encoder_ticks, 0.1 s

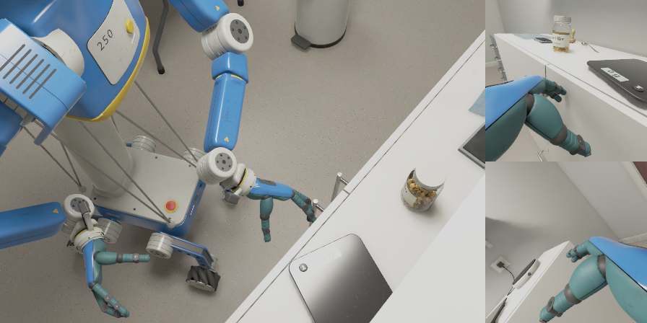R joints -38 65 -40 124 -72 -89 -142, 276 -432 877, 100 -4 -5, -4 -100 -3, 96, tips 15 -12 123, 21 106 124, 4 106 125. L joints 47 -1 -74 75 -12 -77 146, 553 -204 821, 46 -55 -70, -77 -64 0, 96, tips 15 7 124, 23 -107 124, 4 -103 126. Torso joints 630. Base. Camera 629 -607 1927, -18 43 -88, 96 29 -6
1610,2791,1598,3460,1225,1040,429,96,15,-12,123,21,106,124,4,106,125,2585,2035,1205,2896,1909,1172,3714,96,15,7,124,23,-107,124,4,-103,126,630,0,0,2048

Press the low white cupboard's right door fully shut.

1610,2789,1597,3461,1223,1038,429,96,15,-12,123,21,106,124,4,106,125,2555,2087,1187,3022,1897,1106,3707,96,15,11,124,24,-115,121,4,-107,126,630,0,0,2048
